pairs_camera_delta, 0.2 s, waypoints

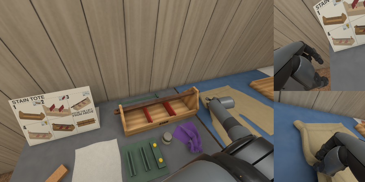R 573 124 875, -5 63 77, 62 -59 52, 0, tips 16 35 124, 24 52 125, 6 50 126, -14 43 56. L -570 303 411, 0 72 70, 66 52 -54, 21, tips 17 -21 124, 26 -72 125, 6 -44 75, -13 -40 67. Base. Head -25 44. Camera 721, 0 -72 -69

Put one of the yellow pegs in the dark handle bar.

R: position x=+0 y=-2 z=-2 grip=+47 thumb thumb_x=+1 thumb_y=-20 thumb_z=-1 index index_x=+2 index_y=+27 index_z=+0 middle middle_x=+0 middle_y=+28 middle_z=-1 ring ring_x=+0 ring_y=-3 ring_z=+10 | L: position x=+0 y=+0 z=+0 grip=-1 thumb thumb_x=+0 thumb_y=+0 thumb_z=+0 index index_x=+0 index_y=+0 index_z=+0 middle middle_x=+0 middle_y=+0 middle_z=-1 ring ring_x=+0 ring_y=+0 ring_z=+0
